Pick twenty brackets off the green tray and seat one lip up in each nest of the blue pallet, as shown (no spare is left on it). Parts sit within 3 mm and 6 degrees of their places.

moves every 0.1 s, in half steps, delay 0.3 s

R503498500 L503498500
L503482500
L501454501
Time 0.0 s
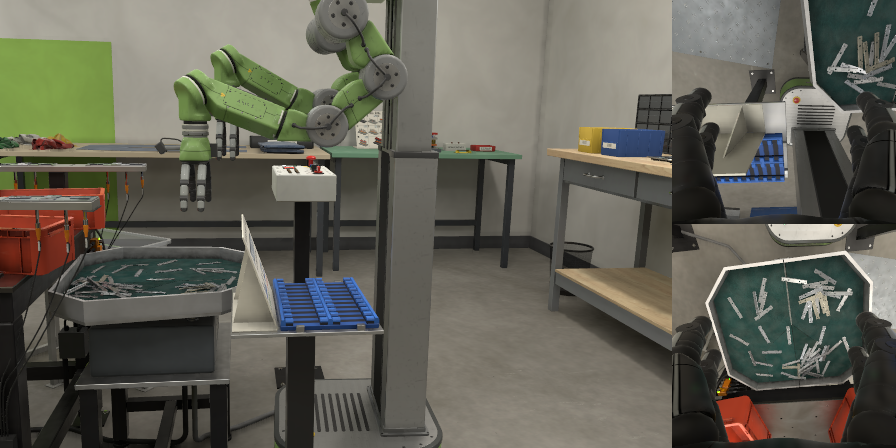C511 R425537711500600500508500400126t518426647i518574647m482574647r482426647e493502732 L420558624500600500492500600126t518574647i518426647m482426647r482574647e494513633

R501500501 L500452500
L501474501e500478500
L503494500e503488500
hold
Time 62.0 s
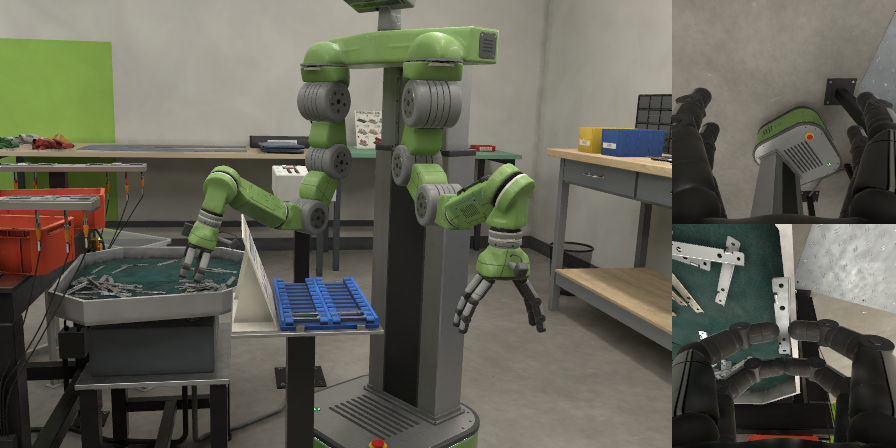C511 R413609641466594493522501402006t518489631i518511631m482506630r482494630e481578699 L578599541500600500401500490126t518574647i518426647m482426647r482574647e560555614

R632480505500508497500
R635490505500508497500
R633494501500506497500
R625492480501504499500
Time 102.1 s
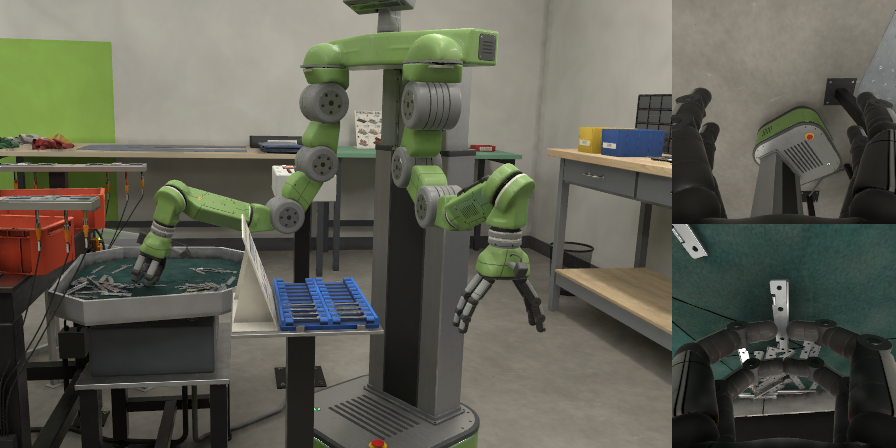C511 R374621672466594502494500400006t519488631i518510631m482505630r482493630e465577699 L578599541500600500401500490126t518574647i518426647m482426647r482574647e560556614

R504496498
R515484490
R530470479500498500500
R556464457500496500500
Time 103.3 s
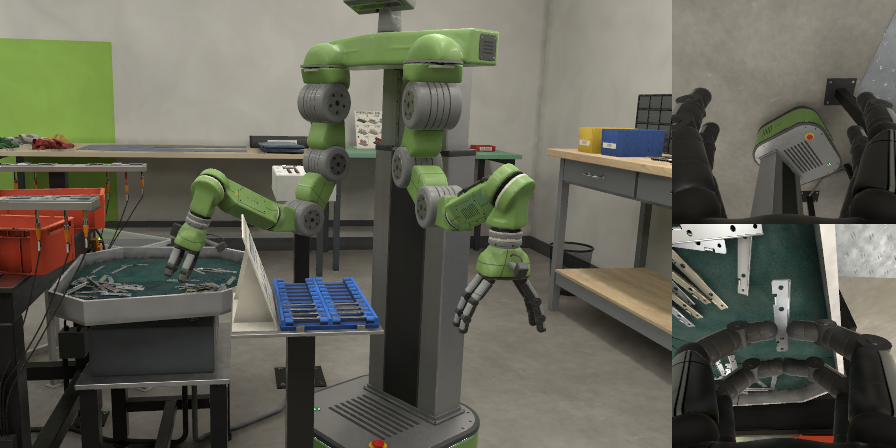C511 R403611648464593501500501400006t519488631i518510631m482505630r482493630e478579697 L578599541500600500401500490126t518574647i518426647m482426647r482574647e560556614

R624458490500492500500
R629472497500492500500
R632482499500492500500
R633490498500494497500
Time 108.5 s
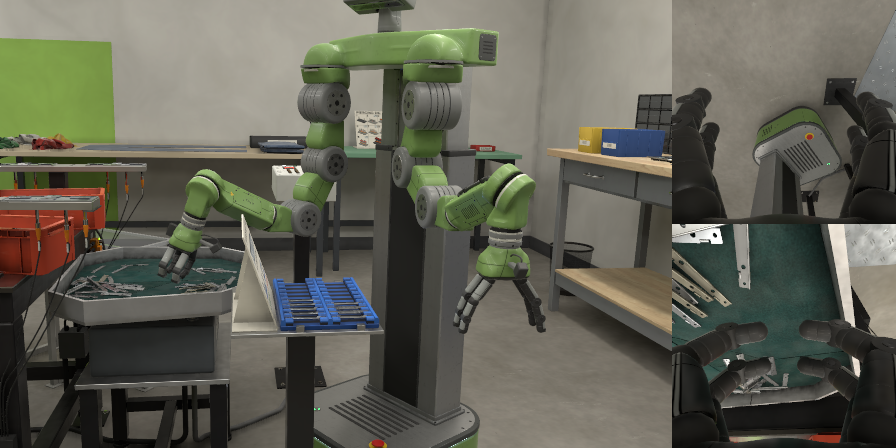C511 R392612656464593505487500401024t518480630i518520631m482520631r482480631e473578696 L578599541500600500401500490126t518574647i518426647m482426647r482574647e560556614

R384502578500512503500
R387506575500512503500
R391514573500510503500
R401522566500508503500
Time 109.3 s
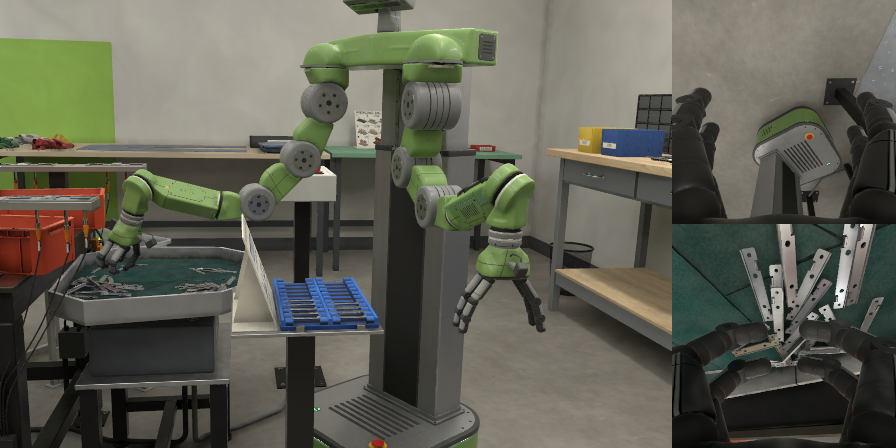C511 R349616684465593511472500404024t518480630i518520631m482520631r482480631e446568697 L578599541500600500401500490126t518574647i518426647m482426647r482574647e560556614

R500500500
Re497476500
hold
hold
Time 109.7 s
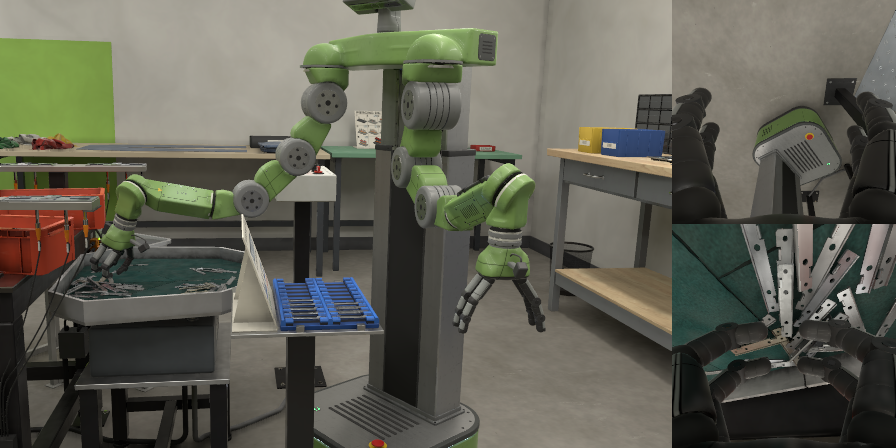C511 R345620687464593511470500404024t518480630i518520631m482520631r482480631e442566698 L578599541500600500401500490126t518574647i518426647m482426647r482574647e560556614

R500516503498500496500t500504501i500496500m500497500r500503500
R500530503498500493500t500506501i500494500m500495500r500505500
R500530503i500494499m500495500r500505500
R500518500499500499500t500504500i500494499m500495500r500505500
Rt500503500i500494500m500495500r500505500
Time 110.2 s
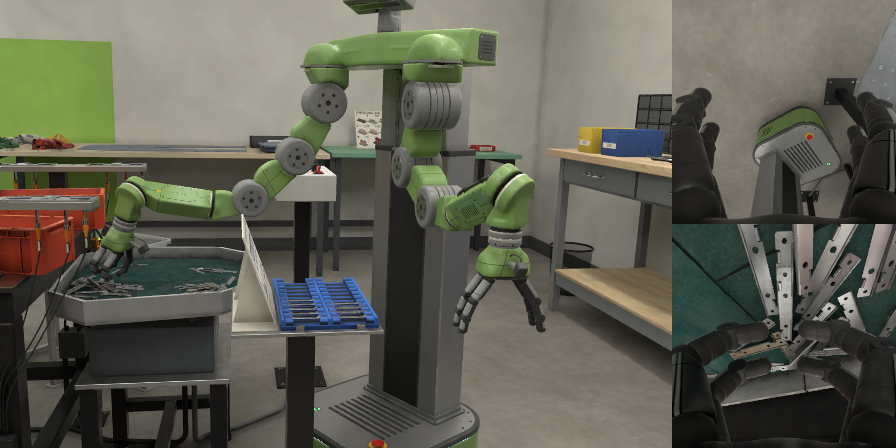C511 R345622687466593511471500404021t518482631i518519631m482519631r482481631e442566698 L578599541500600500401500490126t518574647i518426647m482426647r482574647e560556614

Ri500495500m500495500r500505500
Rt500503500i500495500m500495500r500505500
Rt500504500i500495500m500495500r500505500
Rt500499500i500499500m500495500r500505500
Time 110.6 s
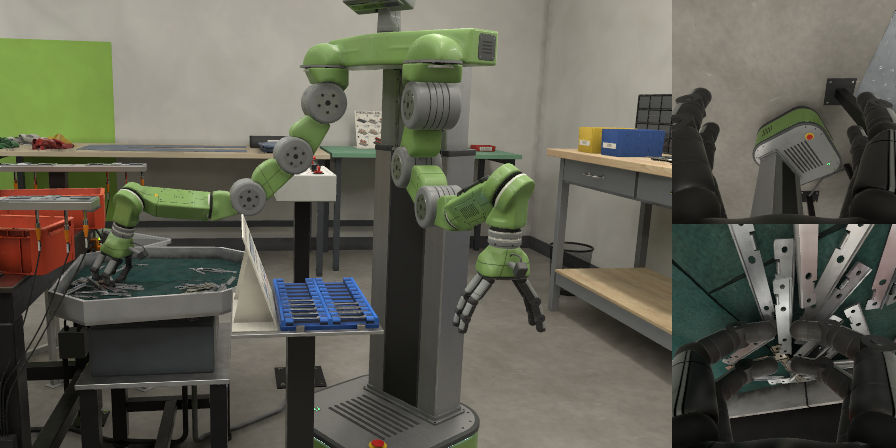C511 R345626687467594510470500404009t518487631i518512631m482513631r482487631e440565698 L578599541500600500401500490126t518574647i518426647m482426647r482574647e560556614

Rt500499499m500495500r500505500
Rt500503497i500496497m500498498r500502498
Rt500505497i500493496m500496496r500504496
R501494501
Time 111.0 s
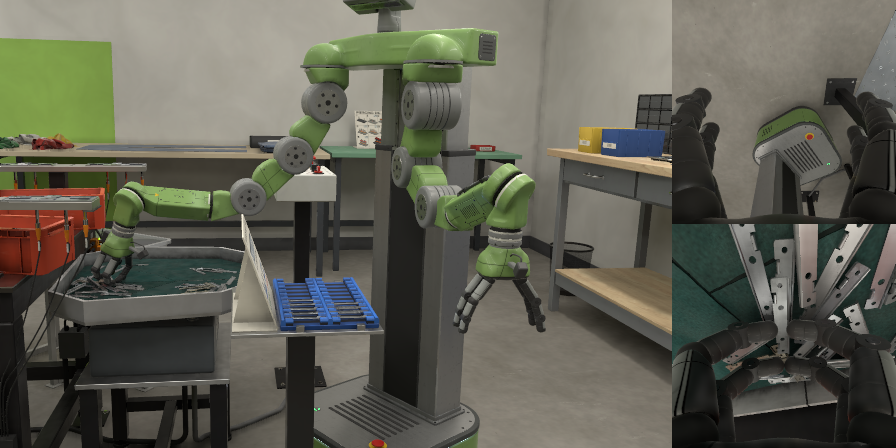C511 R345625687467594510471500404006t518487632i518510632m482507631r482492631e440565698 L578599541500600500401500490126t518574647i518426647m482426647r482574647e560556614

R501484501t500506497i500492496m500495497r500505497
R500470500i500491495m500495497r500505497
R500462500t500507496i500490495m500494497r500506497
R500470500
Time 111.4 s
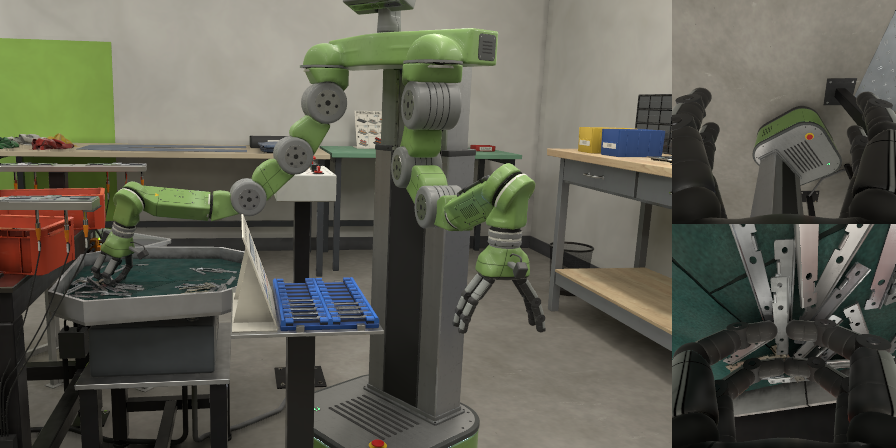C511 R345625687467594510471500404006t518487631i518510631m482506629r482494629e440565698 L578599541500600500401500490126t518574647i518426647m482426647r482574647e560556614

hold
hold
hold
R518484492500498500500
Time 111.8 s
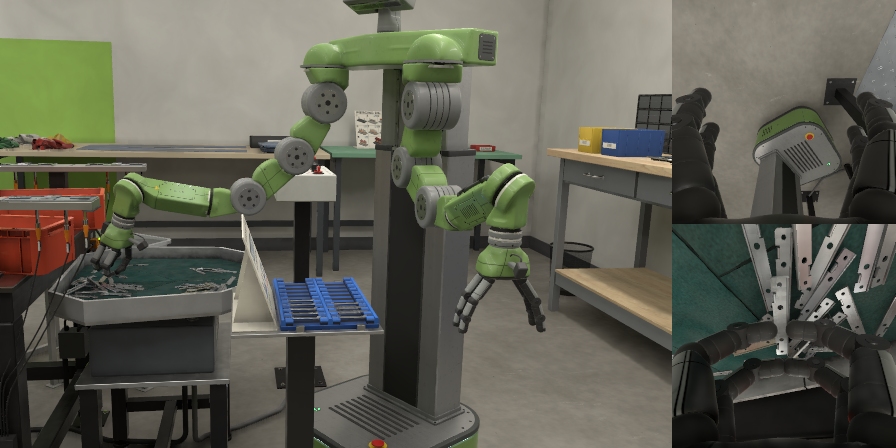C511 R345619687467594510471500404006t518487631i518510631m482506629r482494629e440565698 L578599541500600500401500490126t518574647i518426647m482426647r482574647e560556614

R540472477500496500500
R572470458500494500500
R597476443500492497500
R611484434500492497500
R616490431500490497500
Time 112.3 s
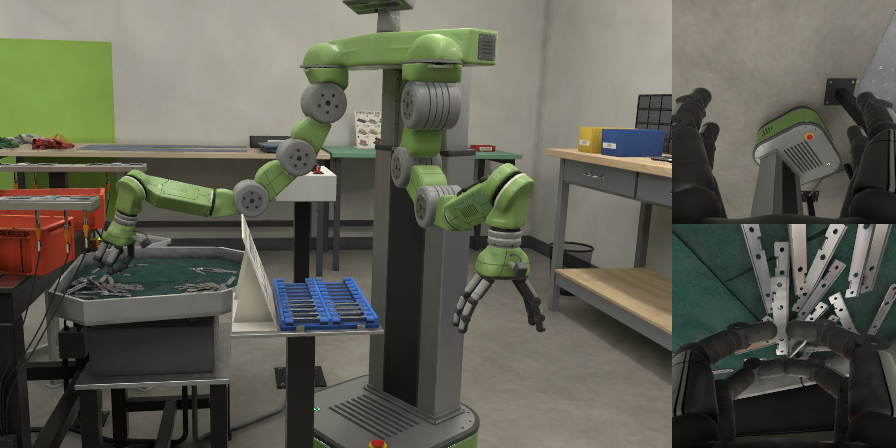C511 R348616685467594510472500404006t518487631i518510631m482506629r482494629e443567697 L578599541500600500401500490126t518574647i518426647m482426647r482574647e560556614

R618496429500488497500
R618498429500488497500
R618500429500486494500
R618502429500486494500
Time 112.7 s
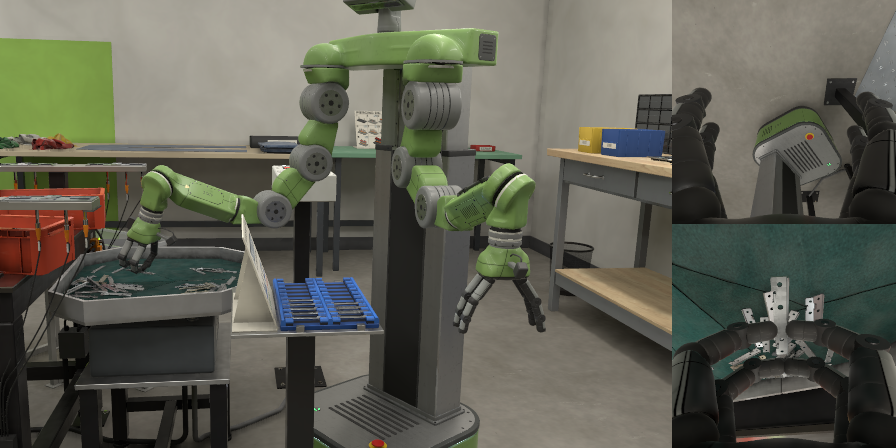C511 R373612670467594507479500402006t518488631i518510631m482506629r482494629e463575696 L578599541500600500401500490126t518574647i518426647m482426647r482574647e560556614

R618498429498486496500
R618490432500486497500
R618472438500486497500
R617456448498486496500
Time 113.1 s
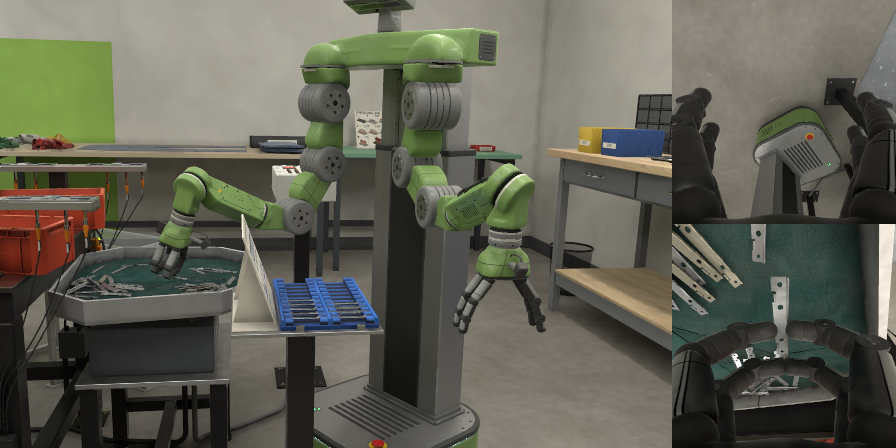C511 R394612656468595505488501401006t518488631i518510631m482506629r482494629e473578696 L578599541500600500401500490126t518574647i518426647m482426647r482574647e560556614

R620452467500486494500
R628456483500486494500
R633470489498488496500
R636482492498488496500
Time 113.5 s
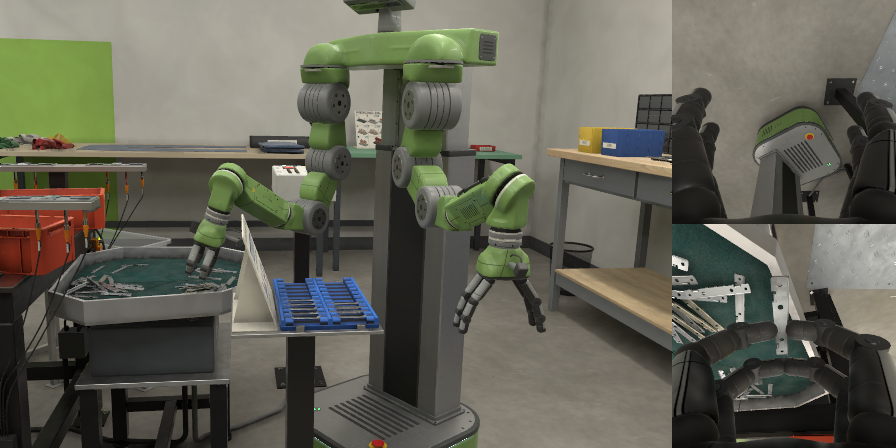C511 R418607643468595501497500400006t518488631i518510631m482506629r482494629e482578697 L578600541500600500401500490126t518574647i518426647m482426647r482574647e560556614

R636488495501488496500
R635490489501488496500
R623490461501490496500
R609490432501492496500
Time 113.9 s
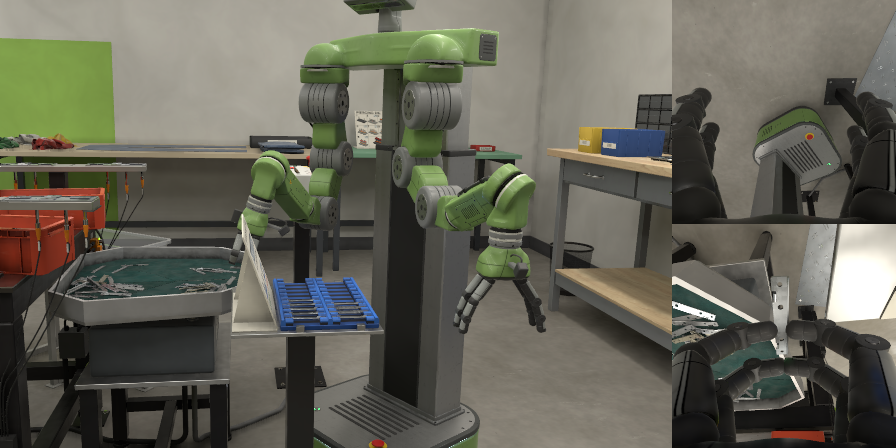C511 R449600639470595497508500400006t518488631i518510631m482506629r482494629e491575706 L578600541500600500401500490126t518574647i518426647m482426647r482574647e560556614

R594494407
R584498395498498496500
R579498388497498497500
R579498388
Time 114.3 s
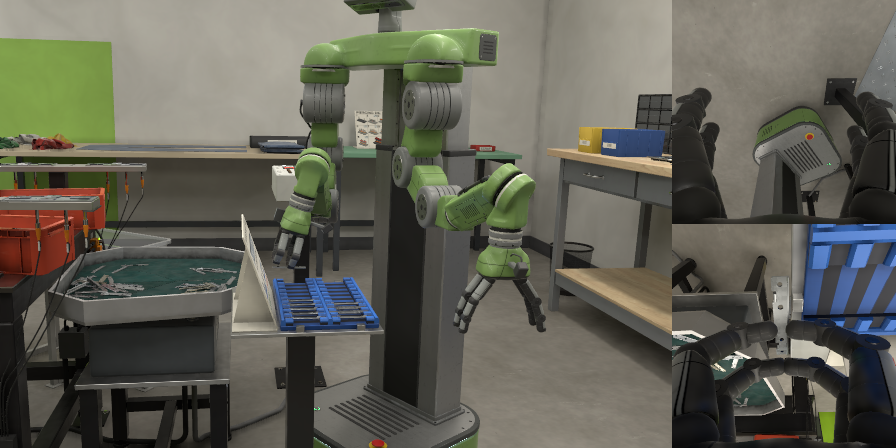C511 R471598632471596497514501401006t518488631i518510631m482506629r482494629e492571703 L578599541500600500401500490126t518574647i518426647m482426647r482574647e560556614

R577498394
R571502403
R558512426
R539524452
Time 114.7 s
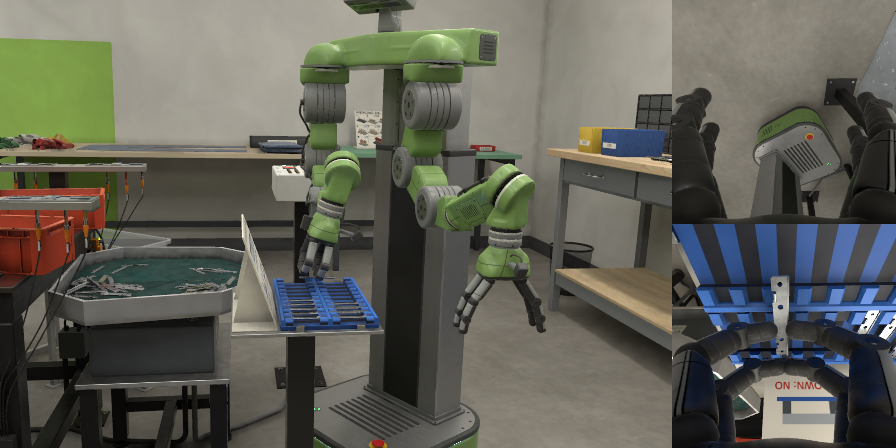C511 R488598609471596497515501401006t518488631i518510631m482506629r482494629e496567681 L578600541500600500401500490126t518574647i518426647m482426647r482574647e560556614

R520526475
R508522491
hold
R501504501
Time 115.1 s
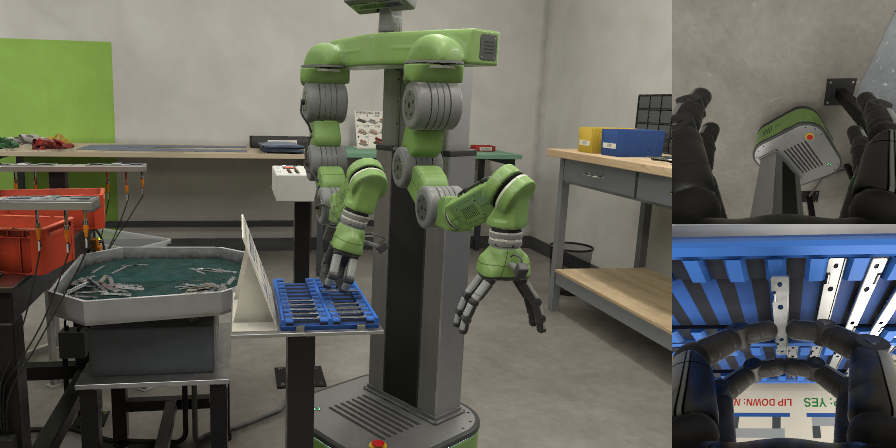C511 R500601592472596497515501401006t518488631i518510631m482506629r482494629e502565666 L578600541500600500401500490126t518574647i518426647m482426647r482574647e560556614

hold
hold
R499496501t500506497i500493496m500495498r500505498
Rt500502499i500497499m500498499r500502499
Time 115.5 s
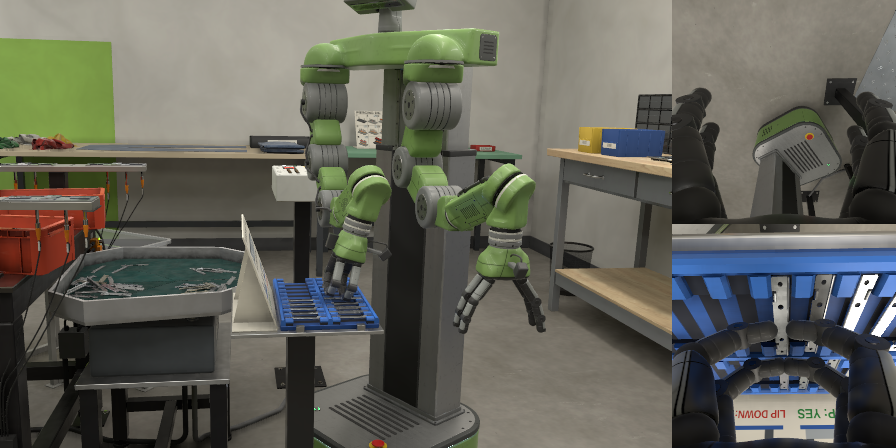C511 R501604591472596496515500401006t518488631i518510631m482506629r482494629e502567665 L578599541500600500401500490126t518574647i518426647m482426647r482574647e560556614

R500496503t500499500i500501500m500501500r500499500
R500496503t500498500
R500494503t500497500i500503500m500502500r500498500
R499492504t500495500i500506500m500507500r500493500
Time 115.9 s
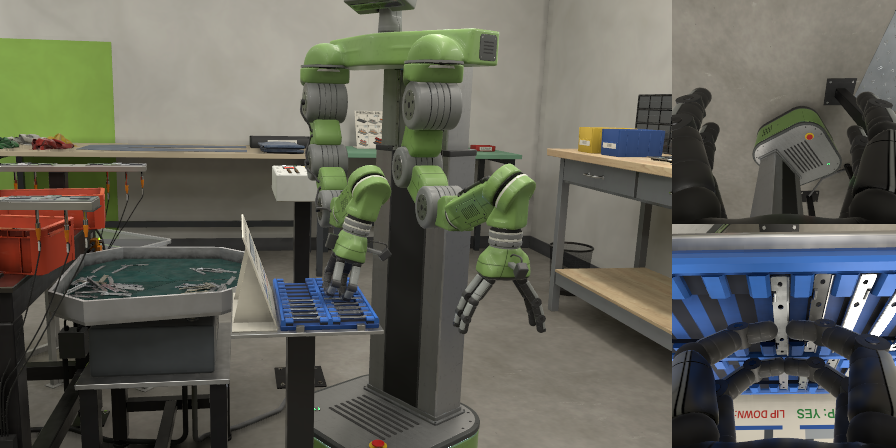C511 R501604590472596496515500401006t518488632i518510632m482506630r482494630e502567665 L578600541500600500401500490126t518574647i518426647m482426647r482574647e560556614

R491478516t500492499i500510499m500512500r500488500
R477466533t500495499i500508499m500511501r500489501
R456472565
R436486596
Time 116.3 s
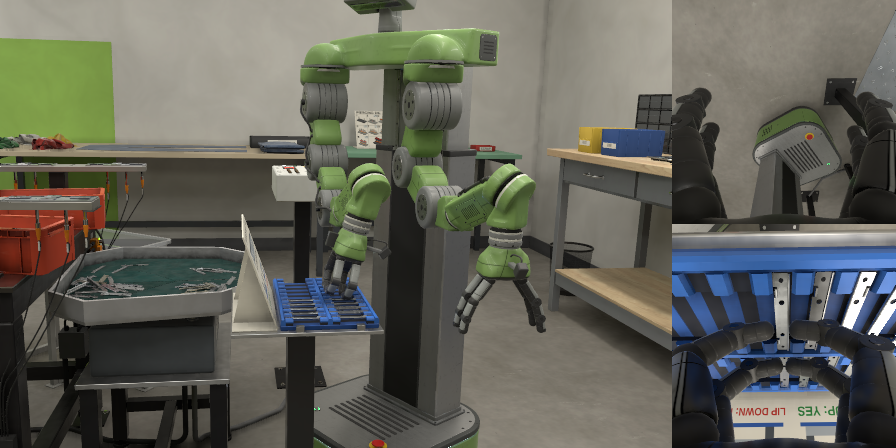C511 R500603591472596496515500401014t518484631i518513632m482510630r482489630e502566665 L578600541500600500401500490126t518574647i518426647m482426647r482574647e560556614

R423494612
R419498616m500501500
R419500616
R418502612
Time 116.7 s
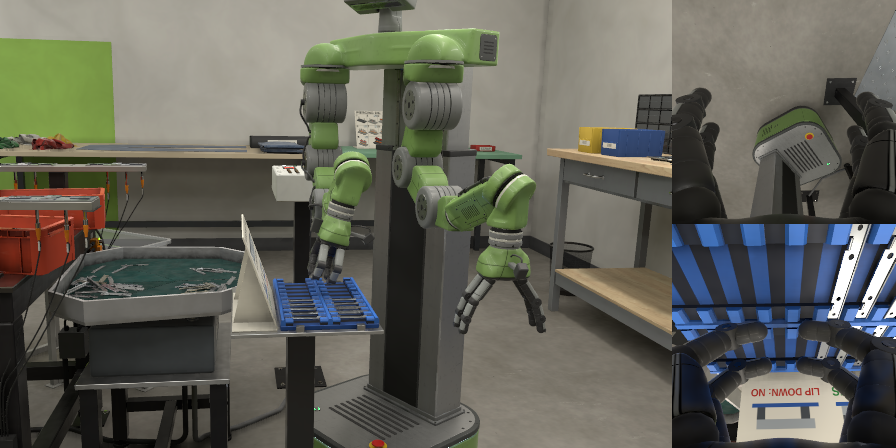C511 R490598606473596495516499401024t518479631i518520631m482519630r482480631e497568676 L578600541500600500401500490126t518574647i518426647m482426647r482574647e560556614

R408506602
R397510587
R380510553503502503500
R369508518502502504500
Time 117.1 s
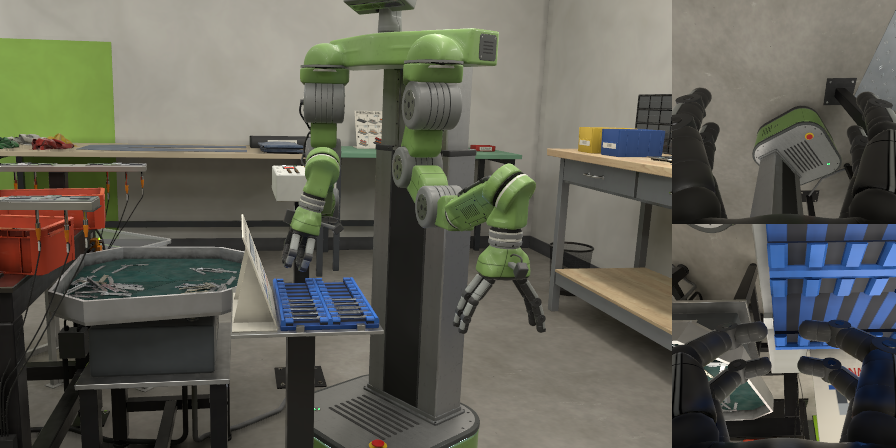C511 R473598629473596494516499401024t518480631i518520631m482520630r482480631e492570700 L578600541500600500401500490126t518574647i518426647m482426647r482574647e560556614

R360508501
R358510500500502506500
R362522505
R366536512500500506500
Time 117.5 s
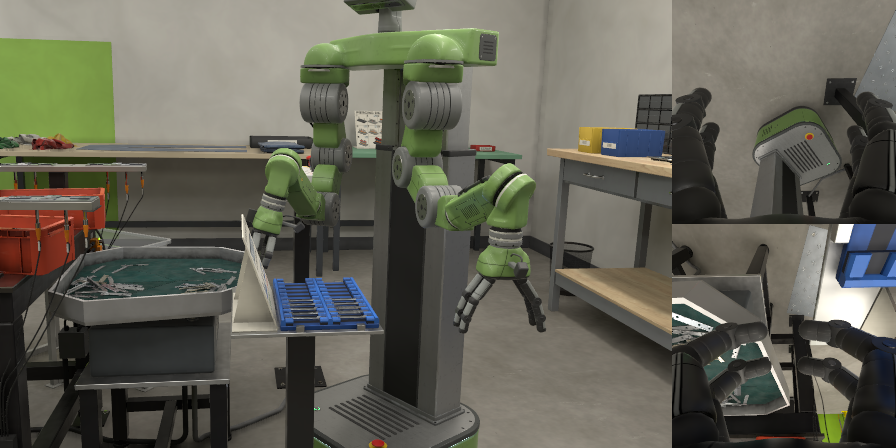C511 R448600638473596495515499401024t518480631i518520631m482520630r482480631e491574706 L578599541500600500401500490126t518574647i518426647m482426647r482574647e560556614

R374548527500500506500
R381550548
R391536573497500506500
R402518594497502506500
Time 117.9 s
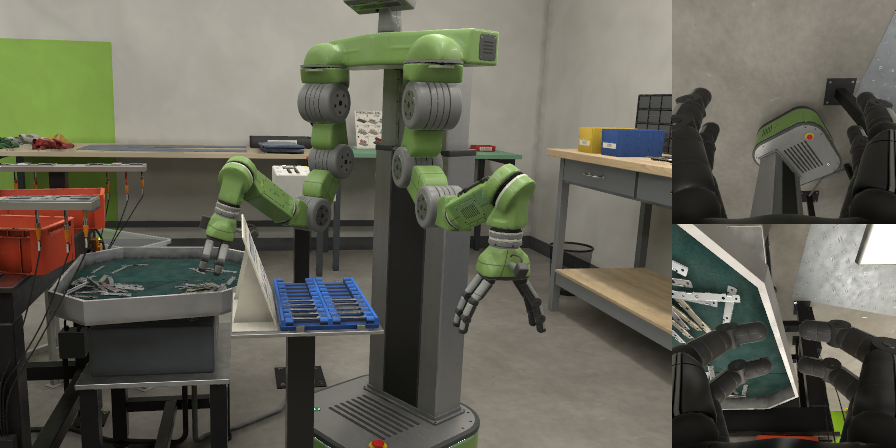C511 R420606640471596496515501401024t518480631i518520631m482520630r482480631e483576698 L578600541500600500401500490126t518574647i518426647m482426647r482574647e560556614

R413506608499502507500
R419500616
R431500624500500506500
R440500630500502506500
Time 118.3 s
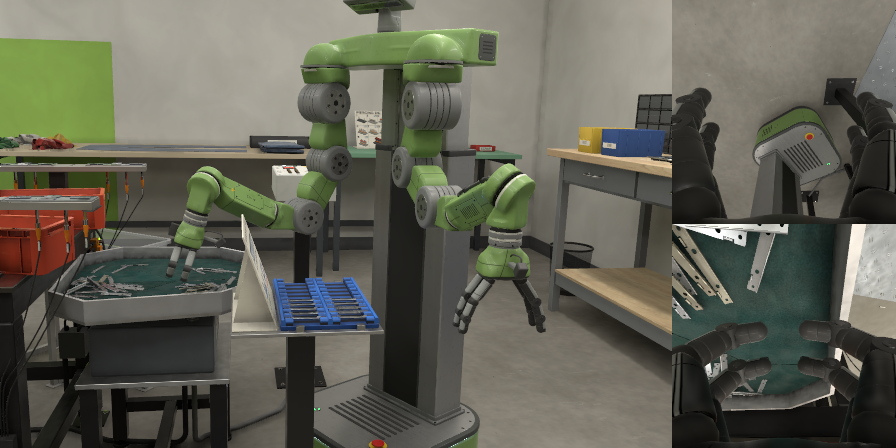C511 R396612658468595495514500401024t518480631i518520631m482520630r482480631e477578700 L578599541500600500401500490126t518574647i518426647m482426647r482574647e560556614

R453500633500502506500
R464500636
R483500639502502504500
R501500640
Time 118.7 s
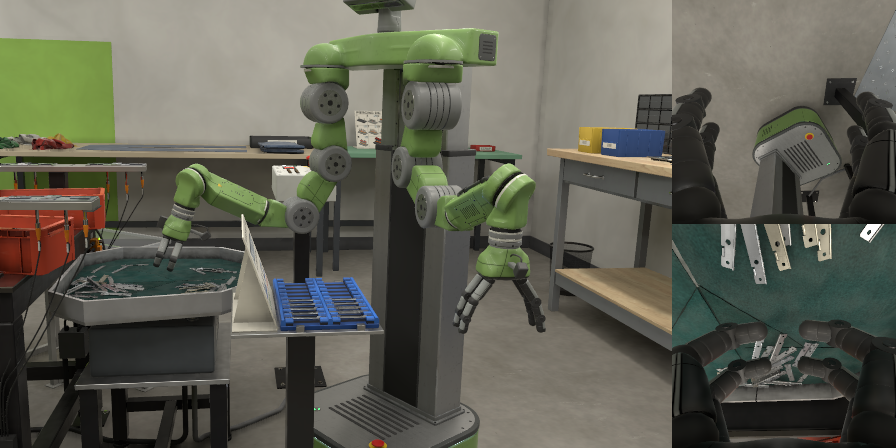C511 R384612681466594495513500401024t518480631i518520631m482520630r482480631e476578704 L578599541500600500401500490126t518574647i518426647m482426647r482574647e560556614

R533504632500502503500
R560510621500502503500
R578518608
R580526593503500503500
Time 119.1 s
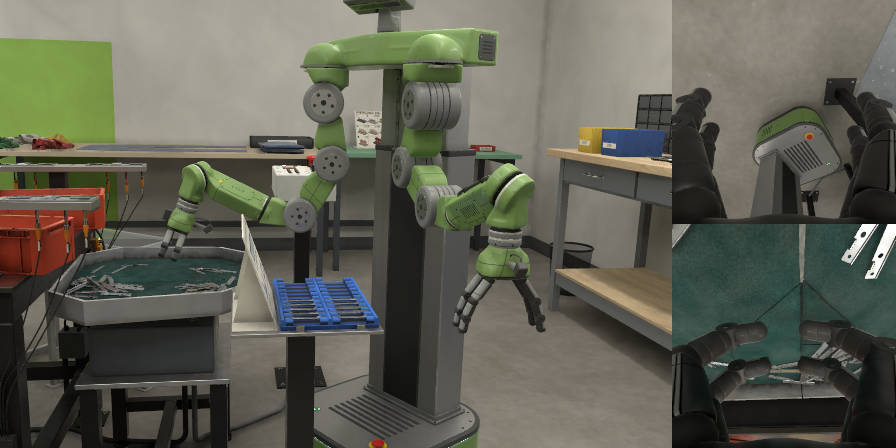C511 R382612710464593495513499401024t518480631i518520631m482520630r482480631e477578709 L578599541500600500401500490126t518574647i518426647m482426647r482574647e560556614

R562532566
R538532538501502501500
R519522518
hold
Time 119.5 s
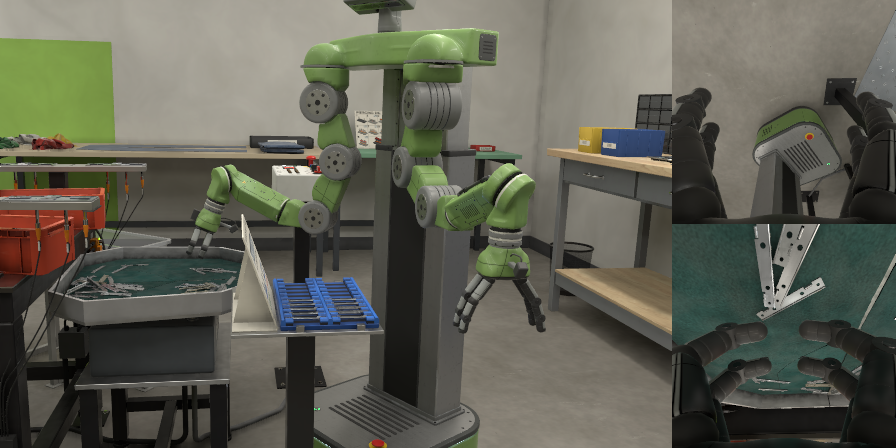C511 R397617731462592495513500401024t518480631i518520631m482520630r482480631e489580710 L578599541500600500401500490126t518574647i518426647m482426647r482574647e560556614

Re506464500
hold
R499502501t500503500i500497500m500497500r500503500
R499520501500500497500t500505500i500495500m500495500r500505500
R500538500t500505500i500495500r500505500
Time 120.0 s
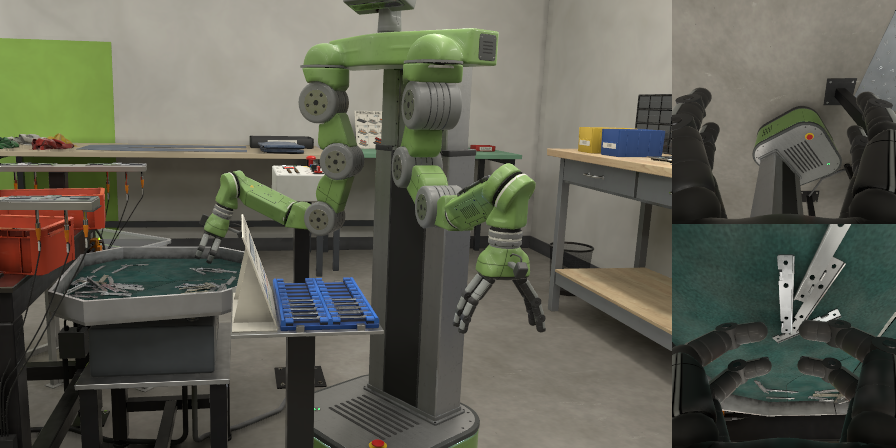C511 R401620734462592495512500401024t518480631i518520631m482520630r482480631e494580709 L578599541500600500401500490126t518574647i518426647m482426647r482574647e560556614

R501534501t500504500i500495500m500495500r500505500
R501520501t500503500i500495500m500495500r500505500
R501508501t500503500i500495500m500495500r500505500
Rt500503500i500496501m500495500r500505500
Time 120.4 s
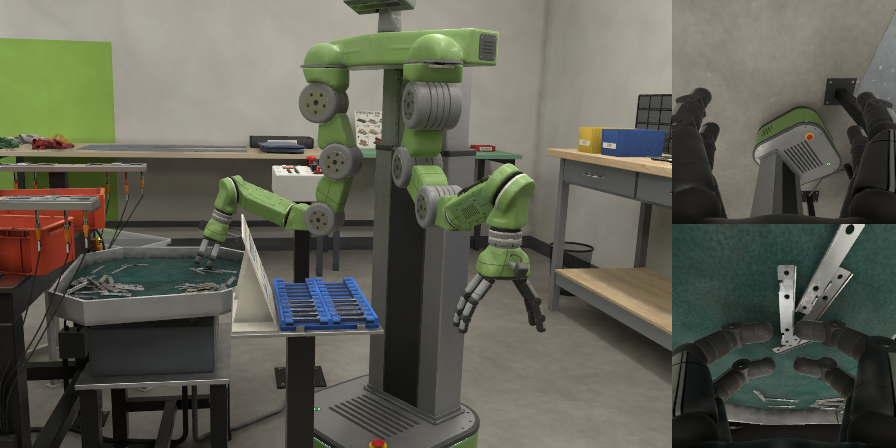C511 R401626734463593495512500401014t518485631i518515631m482515631r482485631e494581709 L578599541500600500401500490126t518574647i518426647m482426647r482574647e560556614

Rt500503500i500496501m500495500r500505500
Rt500501500i500501500m500495500r500505500
Rt500499500i500501500m500495500r500505500
Rt500501499i500497499m500499499r500502499
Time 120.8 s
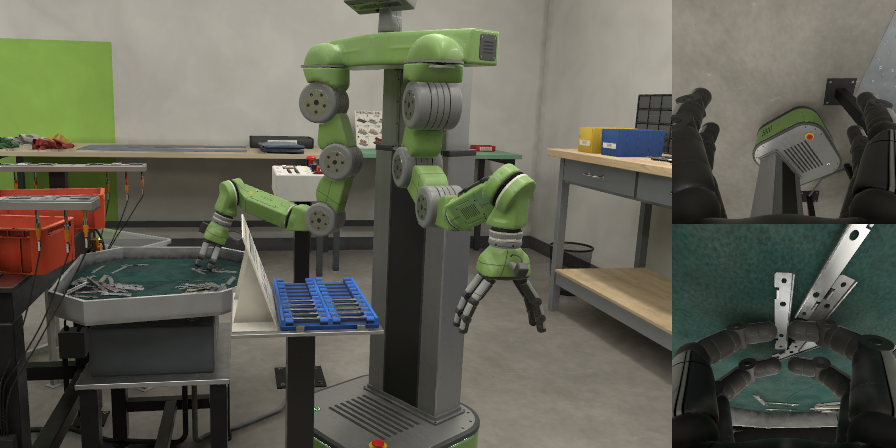C511 R401627734463593495512500401007t518487630i518511630m482510631r482490631e494581709 L578600541500600500401500490126t518574647i518426647m482426647r482574647e560556614

R500504500t500503499i500494498m500496497r500504497
Rt500505498i500491497m500494495r500507495
Ri500491496m500493495
Rt500506497m500493496r500507496
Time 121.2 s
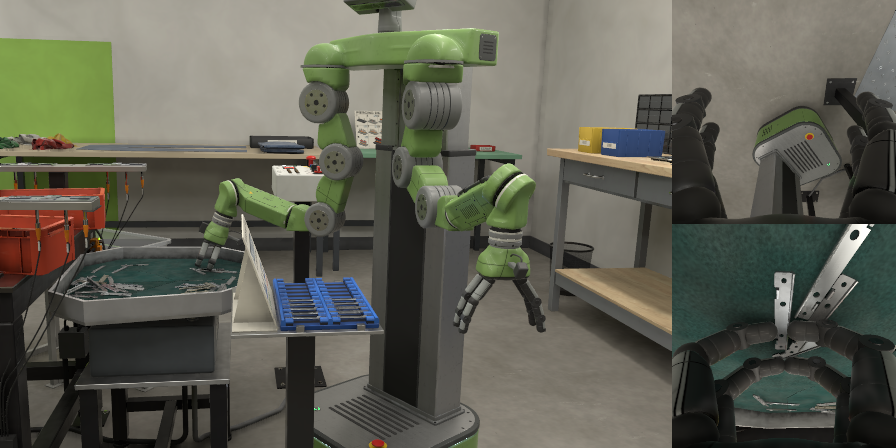C511 R401627734463593495512500401007t518488630i518510630m482507630r482494631e494581709 L578599541500600500401500490126t518574647i518426647m482426647r482574647e560556614

R499498501
R499490501
R499474501i500492496m500494497r500505497
R501462501t500504498i500495498m500497499r500503499
R501472501t500503498m500498499r500502499
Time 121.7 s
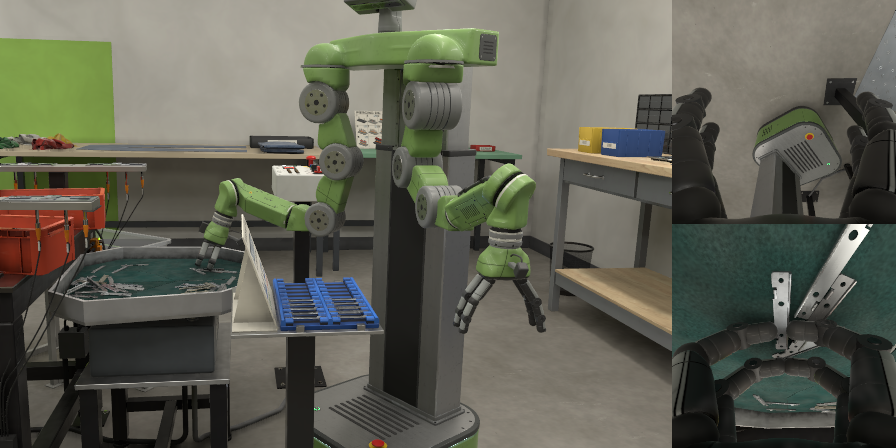C511 R401626734463593495512500401006t518488631i518510630m482506629r482494630e494581709 L578599541500600500401500490126t518574647i518426647m482426647r482574647e560556614

hold
R500498500
hold
R499496499
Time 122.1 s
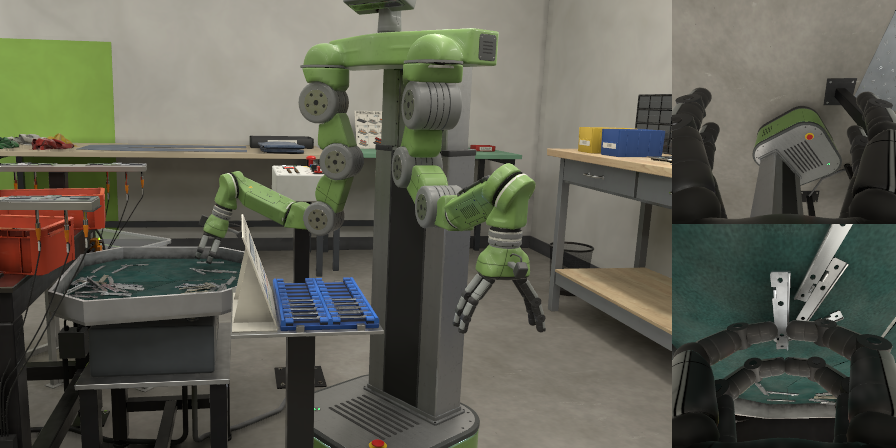C511 R401621734463593496512500401006t518488631i518510631m482506630r482494630e493580709 L578599541500600500401500490126t518574647i518426647m482426647r482574647e560556614

R488484489
R472470474
R447466448
R428468425
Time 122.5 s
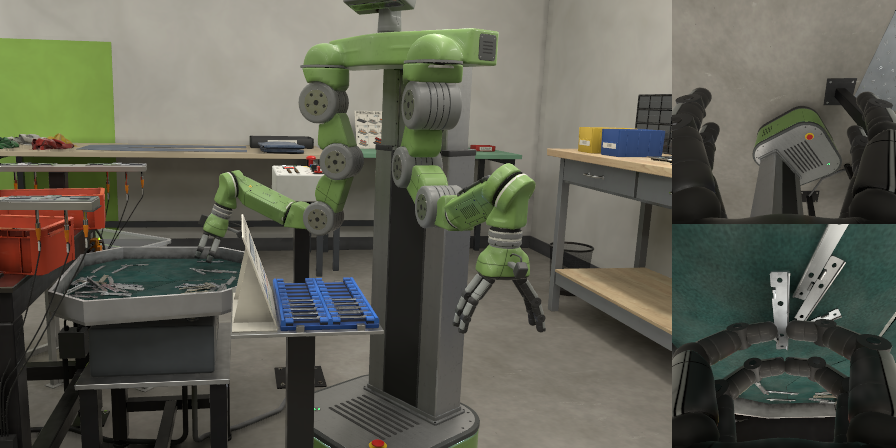C511 R400620734463593496512500401006t518488631i518510631m482507630r482494630e493580709 L578599541500600500401500490126t518574647i518426647m482426647r482574647e560556614

R421478405
R427484394t501504498m500496498r500503498
R452492381i500494497r500504498
R480496372499498501500t500505497i500493496m500495497r500505497
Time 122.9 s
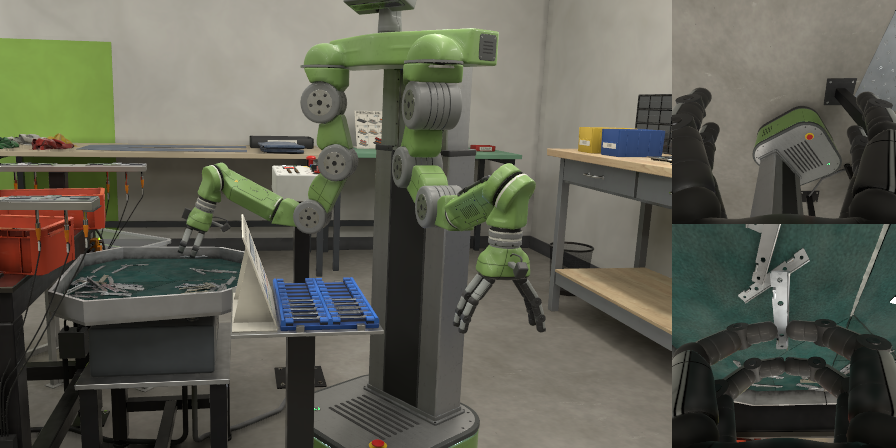C511 R388614722463593496512500401006t518488631i518510631m482507630r482494630e485579711 L578599541500600500401500490126t518574647i518426647m482426647r482574647e560556614

R505498368i500492496m500494497r500506497
R522498368497498500500t500506496i500491495m500493496r500506496
R536500373r500507496
R545502375
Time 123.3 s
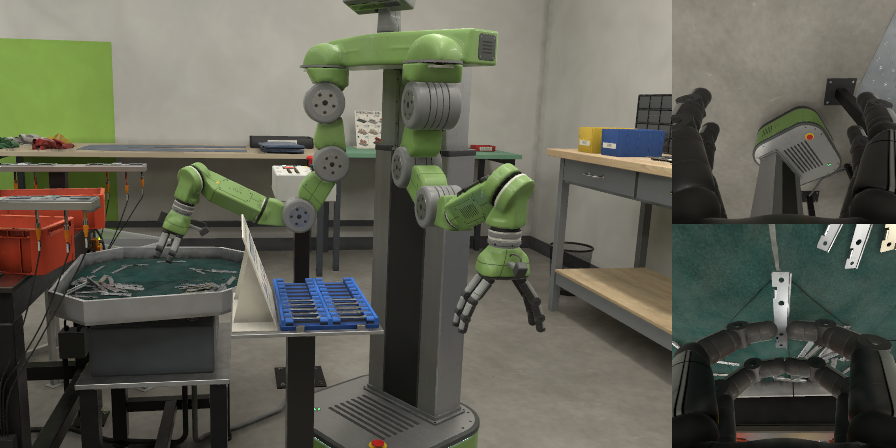C511 R379612696463593496512501401006t518488631i518510631m482506630r482494630e475578708 L578599541500600500401500490126t518574647i518426647m482426647r482574647e560556614

R555502379
R564500384500496500500
R574498391
R584496398497498500500
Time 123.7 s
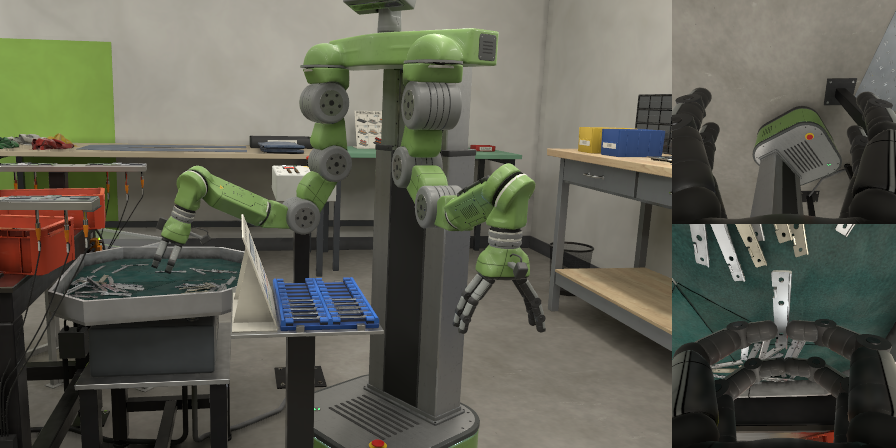C511 R388612666463593496513500401006t519488631i518510631m482506630r482494630e477578702 L578599541500600500401500490126t518574647i518426647m482426647r482574647e560556614

R596484414
R605468434
R613452460499498499500
R620448483
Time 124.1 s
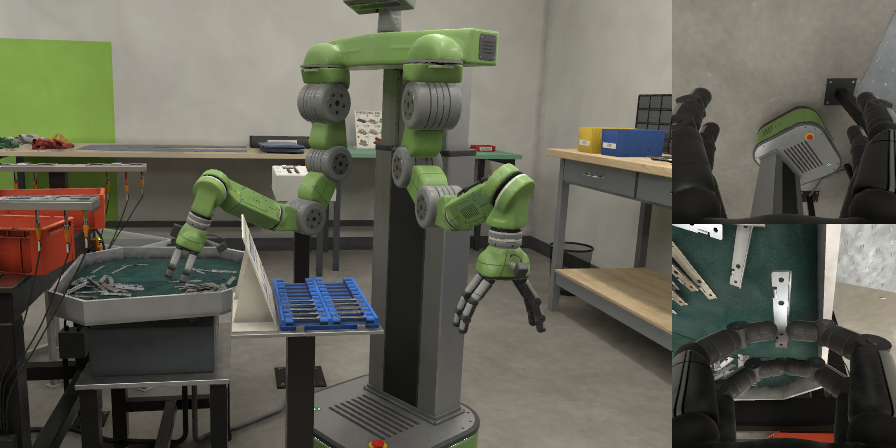C511 R403612646462593495514501401006t519488631i518510631m482506630r482494630e479578699 L578600541500600500401500490126t518574647i518426647m482426647r482574647e560556614

R626456497
R629470502
R630484506500498497500
R632490505
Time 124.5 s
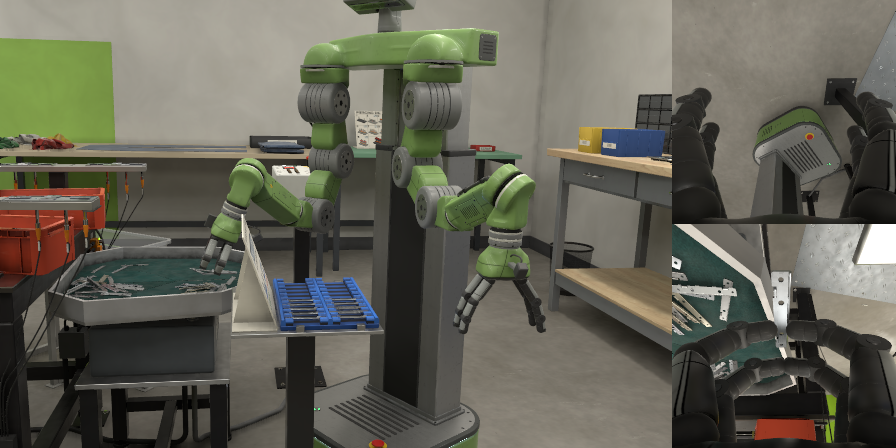C511 R427602638462592494515500401006t519488631i518510631m482506630r482494630e486578700 L578600541500600500401500490126t518574647i518426647m482426647r482574647e560556614

R631490497
R625490483
R606494448
R583496413
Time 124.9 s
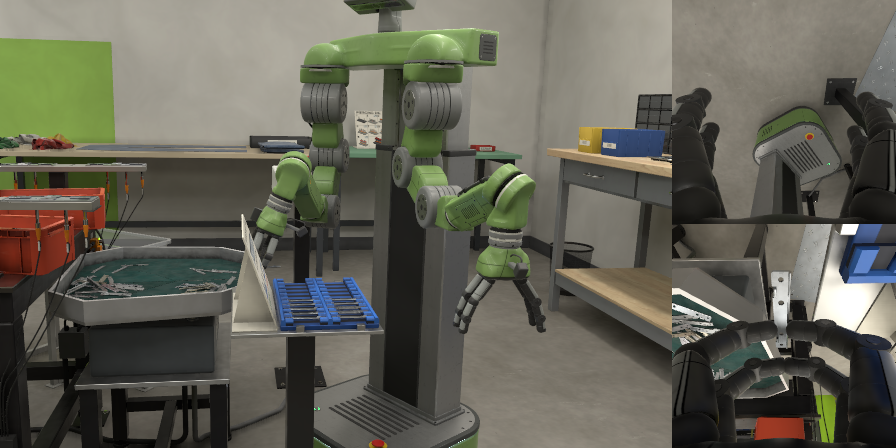C511 R458598638462592494516500401006t519488631i518510631m482506630r482494630e492575709 L578599541500600500401500490126t518574647i518426647m482426647r482574647e560556614

R559498386
R536498376
R514500376
R497504385
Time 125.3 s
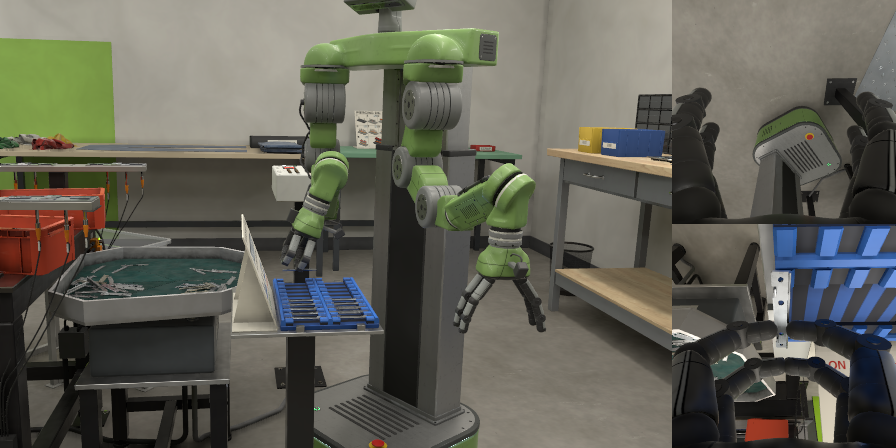C511 R475597625462592494515500401006t519488631i518510631m482506630r482494630e492572701 L578599541500600500401500490126t518574647i518426647m482426647r482574647e560556614

R486514416
R482524445
R486526474
R490522490
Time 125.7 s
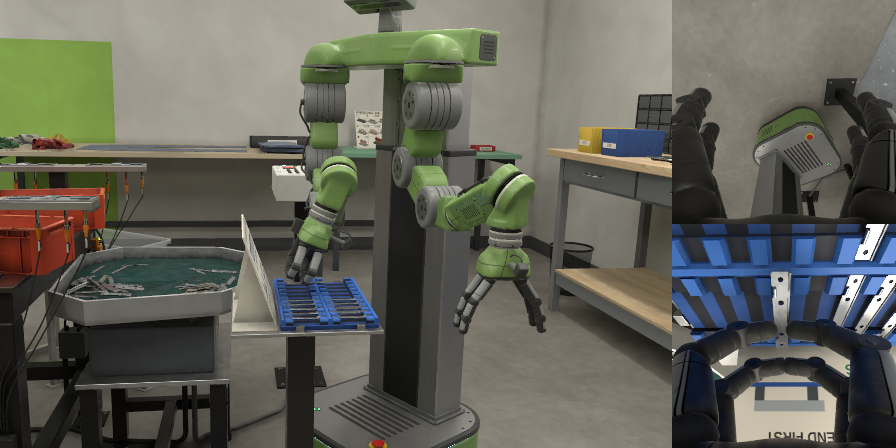C511 R478599600463593496515501401006t519488631i518510631m482506630r482494630e495570676 L578600541500600500401500490126t518574647i518426647m482426647r482574647e560556614

R494512500
Rt500505497i501493497m500496498r500504498
Rt500503498i501496498m500498499r500502499
Ri501496498
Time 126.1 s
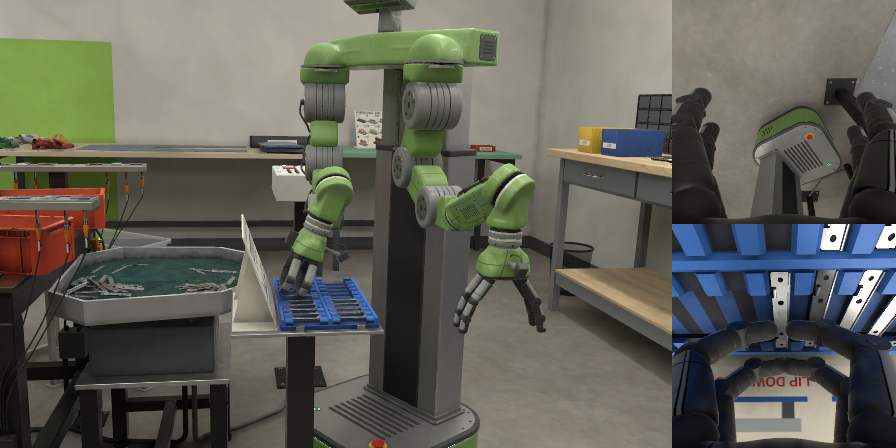C511 R476604594463593495515500401006t519488631i518510631m482506630r482494630e494571670 L578599541500600500401500490126t518574647i518426647m482426647r482574647e560556614

Ri501496498
Ri502496498
Ri502495498
Ri502495498
Ri502495497
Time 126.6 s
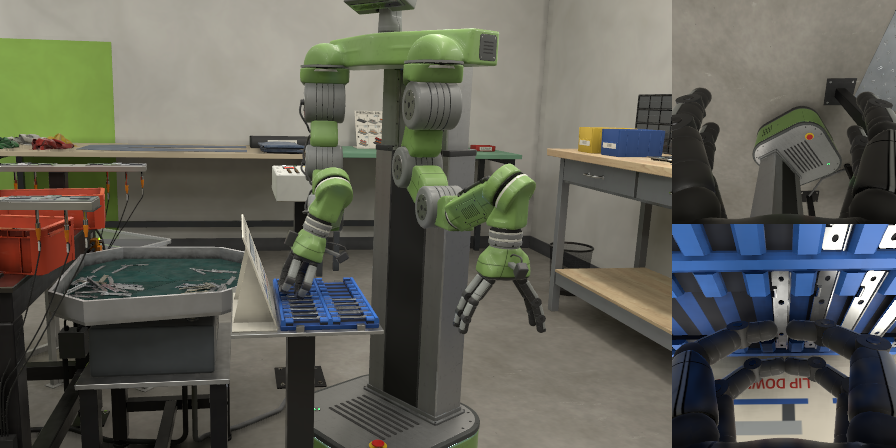C511 R476604594463593494516500401006t519488631i518510631m482507630r482494630e494571671 L578600541500600500401500490126t518574647i518426647m482426647r482574647e560556614

Ri502495497
Ri502495497
Ri502496497
Rt500502499i501498499m500499499r500501499
R500498503t500501500i500500501m500499500r500501500
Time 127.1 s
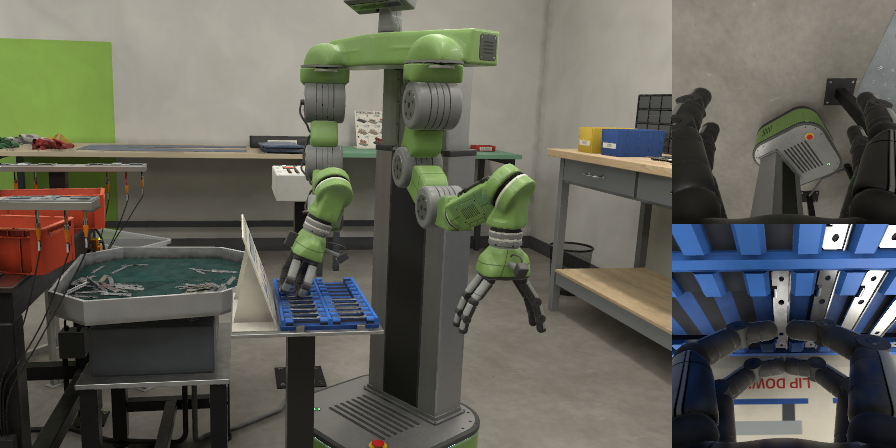C511 R476604594463593494516500401006t519488631i518510631m482507630r482494630e494571671 L578600541500600500401500490126t518574647i518426647m482426647r482574647e560556614

R500496503t500499500i500501500m500501500r500499500
Rt500498500i500502500m500502500r500498500
R499496501t500496500i500503500m500503500r500497500
R499494501t500493500i500508500m500510500r500490500
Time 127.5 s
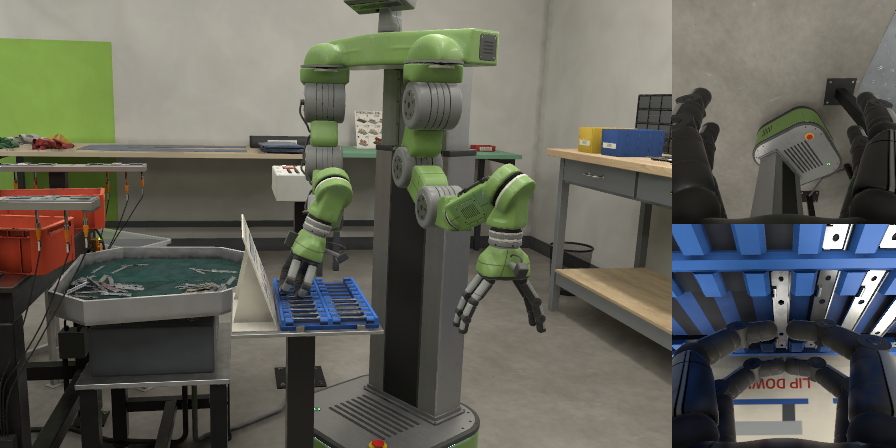C511 R475604594463593494516500401006t519488631i518510631m482507630r482494630e494571671 L578600541500600500401500490126t518574647i518426647m482426647r482574647e560556614

R505484510t500493499i500509499m500511500r500488500
R514468524t500496499i500507499
R516464553t500499500
R515476593
